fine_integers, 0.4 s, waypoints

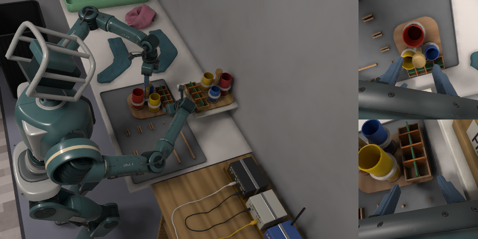R 558 110 71, 2 62 -79, 100 -3 0, 76. L 463 216 195, 0 0 -100, 52 86 0, 60. Base. Camera 28 -872 1369, 32 54 -78, 92 -38 11
55785,10953,7055,-18687,-18121,-6480,7568,46276,21629,19464,-8411,-30247,-12,5953,0,0,0

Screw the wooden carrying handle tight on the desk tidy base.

54297,3951,11115,-18673,-18129,-6456,7624,40003,21764,21806,-4674,-31070,-14,5953,-12,2,0
